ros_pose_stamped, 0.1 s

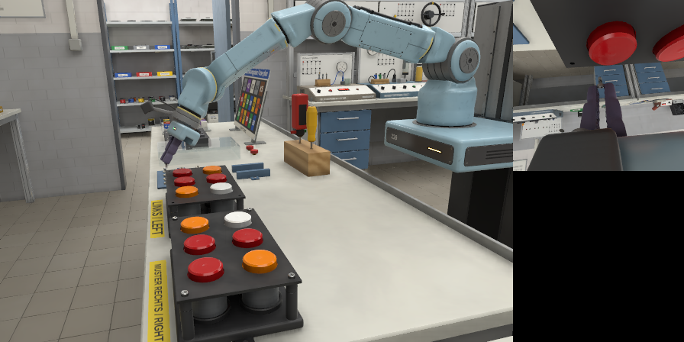R 844 33 115, 53 13 -84, -26 97 -2, 8. Base. Camera 831 952 335, -21 -94 -28, -97 23 -3
pose: {position: {x: 0.8437, y: 0.0335, z: 0.1148}, orientation: {x: -0.127, y: 0.950, z: 0.029, w: 0.284}}
gripper: {position: 0.0078}
base: {forward: 0.0000, left: 0.0000, turn_left: 0.000}

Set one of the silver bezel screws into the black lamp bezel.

pose: {position: {x: 0.8412, y: 0.0979, z: 0.1168}, orientation: {x: -0.168, y: 0.944, z: 0.042, w: 0.282}}
gripper: {position: 0.0051}
base: {forward: 0.0000, left: -0.0002, turn_left: 0.000}
